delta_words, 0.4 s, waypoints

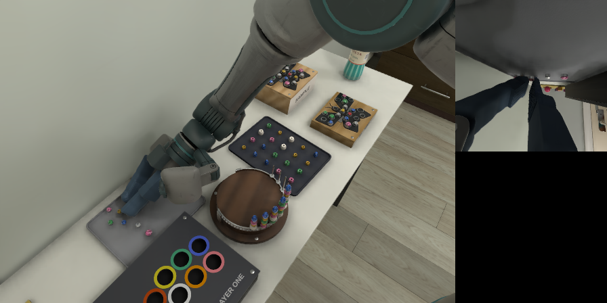R -191 533 290, -70 51 -50, 49 -17 -85, 7. Base. Camera 565, 0 78 63, 100 0 0

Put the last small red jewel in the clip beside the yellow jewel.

R right 40 up 36 away 24 cw 2 open 1 B500500500
